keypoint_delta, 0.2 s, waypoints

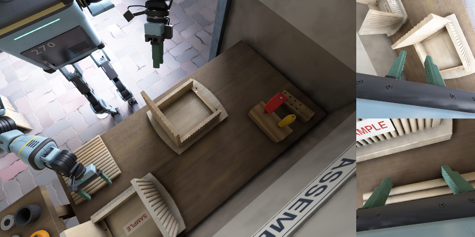R -414 855 -32, 38 76 -52, -80 0 -59, 100. L -97 499 380, -9 81 -58, 13 59 80, 37. Base. Camera 880, -6 94 33, 100 6 0

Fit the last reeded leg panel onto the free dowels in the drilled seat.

R475506532498502502497503503 L500499500 B500500500
